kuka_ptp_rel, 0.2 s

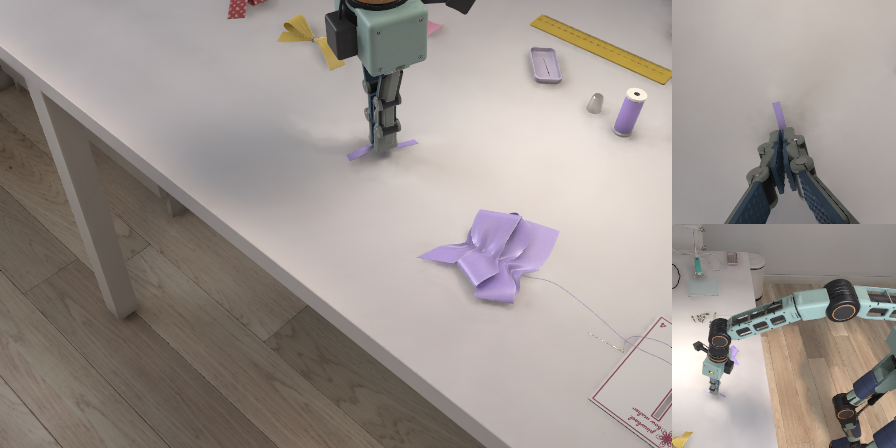R joints -1 78 -10 42 9 56 20, 739 -36 778, 10 -4 -99, -42 -91 0, 1. Torso joints 375. Camera 235 -418 1327, 50 44 -75, 68 -73 2

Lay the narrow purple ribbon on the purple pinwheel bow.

PTP_REL {A1 0.84, A2 -4.09, A3 0.03, A4 2.83, A5 -0.20, A6 1.32, A7 -1.26}
GRIP(0.0)
